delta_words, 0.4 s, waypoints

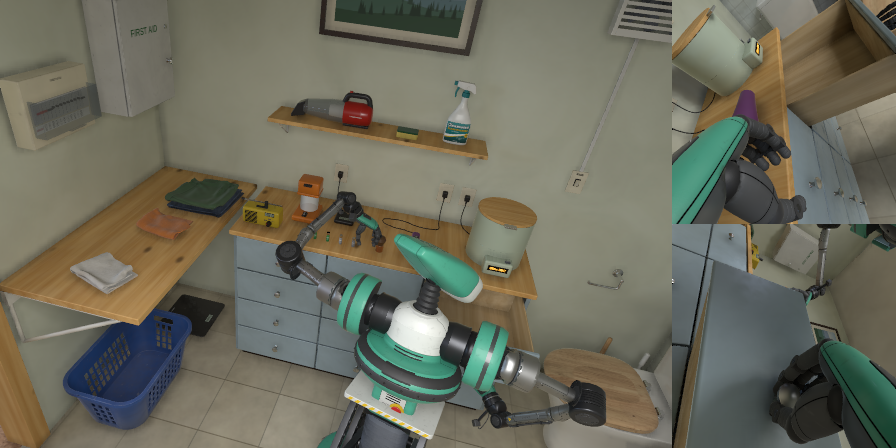R 653 1276 1167, 23 4 97, -84 -50 22, 8, tips 16 37 123, 21 59 124, 4 60 123, -13 59 122, -27 61 109. L 229 1008 1523, 0 100 0, -100 0 -6, 44, tips 15 -18 125, 21 -76 125, 4 -76 125, -12 -77 121, -28 -78 109. Base. Camera 2011, 5 52 85, 99 -10 0

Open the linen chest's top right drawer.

R up 1 away 3 tipaway 0 close 8t503527487i500487495m500495498r500500500l500501500 L left 1 up 2 near 3 tipaway 0 close 1t500500500i500500500m500500500r500500500l500500500 B499500499
